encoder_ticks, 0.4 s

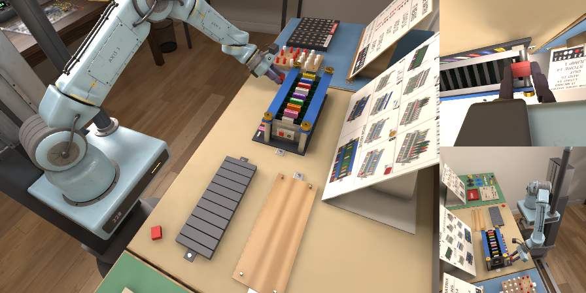R joints -73 55 -7 82 -86 55 -71, 429 563 49, 81 0 -59, 0 100 0, 27. Torso joints 460. Base. Camera 634 -142 567, -37 53 -76, 88 46 -11
1216,2673,1972,2986,1075,2677,1240,27,460,0,0,2048

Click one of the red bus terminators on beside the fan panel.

1223,2686,1971,2977,1071,2667,1247,0,460,0,0,2048
